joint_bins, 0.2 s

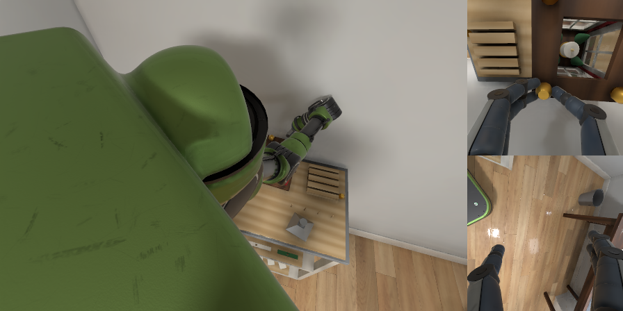R joints 21 -21 111 0 -105 0, 340 -316 110, 40 -15 -90, 85 -31 43, 126, tips 0 -75 146, 12 74 147, -12 74 147. L joints 27 38 54 -36 -102 -75, 574 538 211, 3 -3 -100, -72 69 -4, 17, tips 0 18 145, 12 -16 147, -12 -17 146. Torso joints 842. Base. Head 68 55. Camera 62 68 998, 22 54 -82, 93 -38 0

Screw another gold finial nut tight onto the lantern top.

128 128 128 128 128 128 255 128 128 128 128 128 128 128 128 128 129 111 157 137 173 49 5 128 129 129 128 128 128 128 127 128 128 128 128 128 128 128
